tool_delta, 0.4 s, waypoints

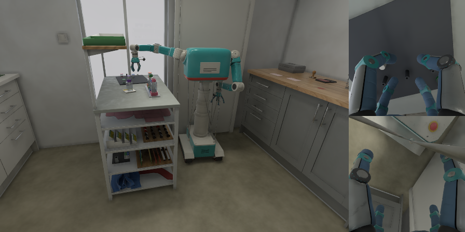R 521 776 2093, 0 100 -1, 8 1 100, 126, tips 0 -73 123, 72 0 123, 0 72 123, -72 0 123. L -380 396 1950, 1 100 0, 75 -1 -67, 48, tips 0 31 123, 31 0 123, 0 -30 123, -30 0 123. Base. Camera 1356, 1 42 91, 100 -2 0

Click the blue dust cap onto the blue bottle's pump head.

R500500500 L544388546500500503499t500500500i500500500m500500500r500500500 B500500500
